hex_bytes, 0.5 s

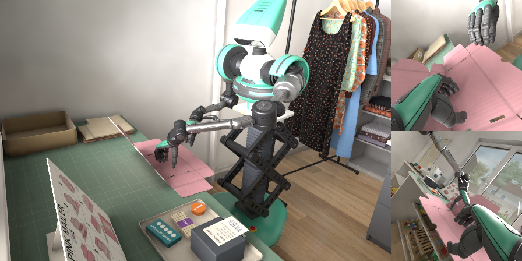R -9 631 1338, -17 79 -59, -22 -61 -76, 50, tips 15 15 124, 21 79 125, 4 79 125, -13 80 122, -27 82 109. L -96 641 1148, -1 100 0, 58 1 -81, 50, tips 15 -14 125, 21 -79 126, 4 -79 125, -13 -80 122, -27 -82 109. Base. Camera 1440, 1 39 92, 100 -3 0

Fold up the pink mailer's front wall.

7F97069527FF8127EB7B480080080080080080080080080080080080080080080080780798E7FF8057F47BA800800800800800800800800800800800800800800800800800800
